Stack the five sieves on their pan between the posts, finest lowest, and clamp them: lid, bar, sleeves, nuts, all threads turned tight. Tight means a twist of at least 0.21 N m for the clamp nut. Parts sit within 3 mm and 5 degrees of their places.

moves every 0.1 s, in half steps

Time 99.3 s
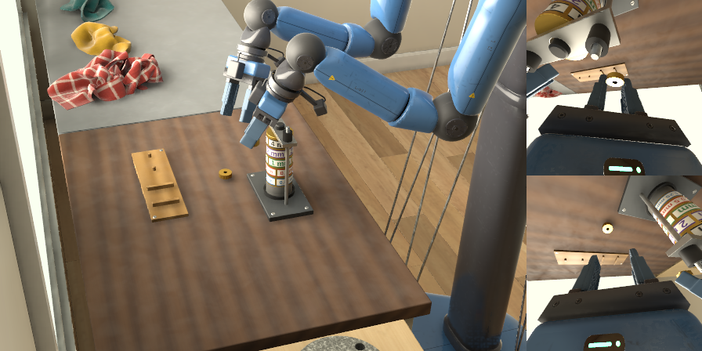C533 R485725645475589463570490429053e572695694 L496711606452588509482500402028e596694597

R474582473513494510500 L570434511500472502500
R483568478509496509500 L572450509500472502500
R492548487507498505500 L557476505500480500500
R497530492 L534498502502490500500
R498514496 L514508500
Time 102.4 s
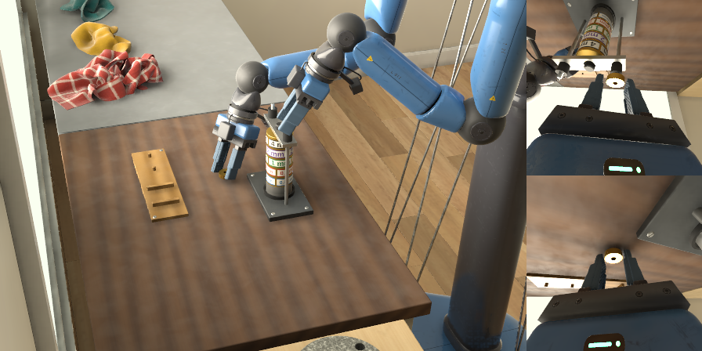C533 R479756638471590469573500432029e568695691 L513706608450587499503500400038e609696598

R500500500500500498466
hold
hold
R500486500 L508488501
R498468498 L514474500
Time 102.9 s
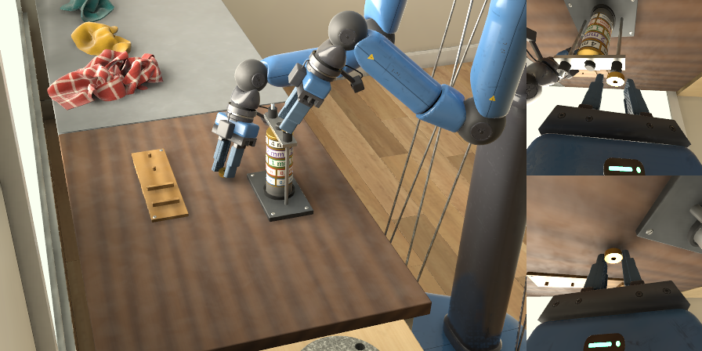C533 R479754638471591469573500432028e568694691 L514704608450587499503500400038e609696598

R489444491500502500500 L517468492
R480424482500506500500 L517470476502496500500
R470414474500510500500 L511484446504490498500
R464414468500512500500 L501502417505484495500
R461414467502512500500 L496518404503482496500
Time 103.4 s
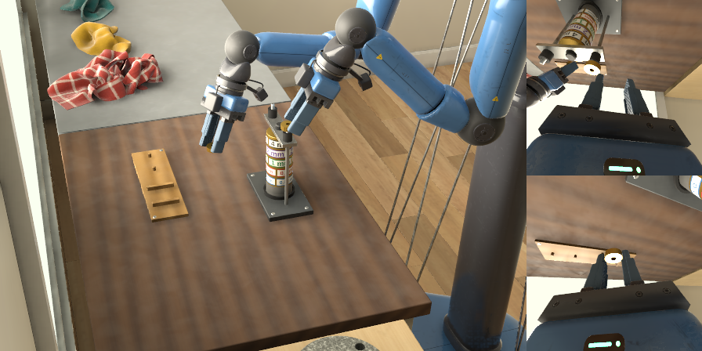C533 R472732632469591471567500426028e561692686 L516701595452588497512503401038e609696597

R463412466502514500500 L496528406499482496500
R467412466500514500500 L498528418496486497500
R470412468498512500500 L500522434496488497500
R470412468500512500500 L500514456496492497500
R468414470500512500500 L499508474
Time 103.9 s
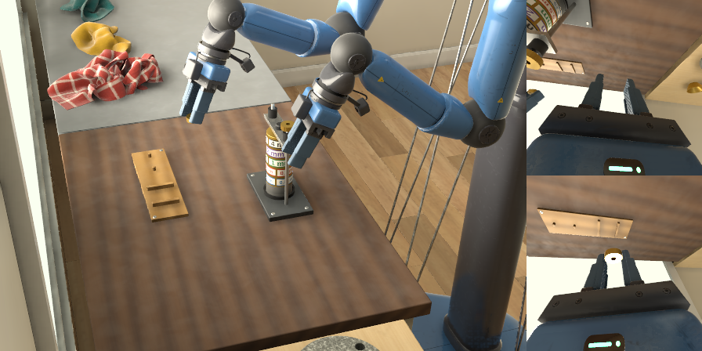C533 R463708623465591476558500418028e548685677 L516707576456589490522500402038e608696595

R470424472500510500500 L498504488
R475440477500508500500
R482458484500506502500
R491474491
R498488496
